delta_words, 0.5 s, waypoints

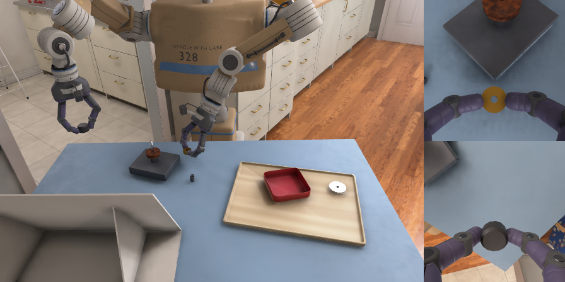R -382 458 768, 0 100 0, -84 0 -55, 22, tips 0 -20 145, 0 19 146. L -106 580 795, -49 83 -25, -45 0 89, 20, tips 0 19 130, 0 -18 130. Base. Camera 609, -3 56 83, 100 5 0

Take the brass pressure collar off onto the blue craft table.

R right 0 close 15t500514494i500477490 L down 27 near 1 tipaway 0 close 15t500495498i500509496 B500500500
